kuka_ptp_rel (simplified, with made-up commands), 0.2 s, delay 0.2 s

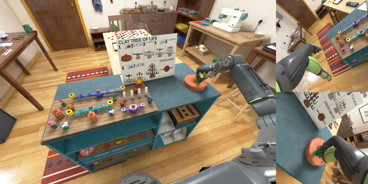R joints 26 65 -5 77 66 -65 -27, 510 -578 88, 8 -22 -97, 98 21 3, 0, tips 15 37 125, 23 53 126, 6 52 125, -10 43 56, -22 42 51. L joints 114 93 -83 122 87 -84 29, 376 397 266, 1 0 -100, -100 0 -1, 96, tips 15 12 123, 21 -106 124, 4 -106 125, -13 -107 122, -28 -104 102. Torso joints 344. Base. Camera 98 -25 535, 67 -21 -71, -30 -95 0

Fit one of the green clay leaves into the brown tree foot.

R: PTP_REL {A1 0.09, A2 -0.14, A3 -0.12, A4 -0.20, A5 -0.07, A6 0.12, A7 -0.12}
